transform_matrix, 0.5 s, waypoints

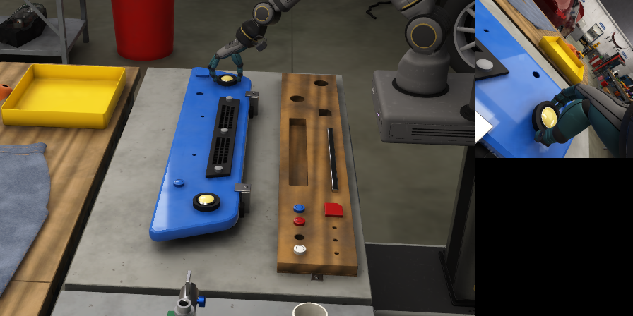R 583 -83 47, 0 0 -100, 100 -1 0, 52, tips 13 6 105, 18 70 105, 3 70 105. Base. Camera 453 1943 969, 4 -86 -50, -100 -6 2
matrix: 0.005 1.000 0.001 0.583 1.000 -0.005 0.003 -0.083 0.003 0.001 -1.000 0.047; gripper: 0.052; thumb: 0.013 0.006 0.105; index: 0.018 0.070 0.105; middle: 0.003 0.070 0.105
base: 0.000 0.000 0.000

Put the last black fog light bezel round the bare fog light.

matrix: 0.006 1.000 0.002 0.582 1.000 -0.006 0.003 -0.084 0.003 0.002 -1.000 0.051; gripper: 0.058; thumb: 0.013 0.002 0.105; index: 0.018 0.073 0.105; middle: 0.003 0.073 0.105
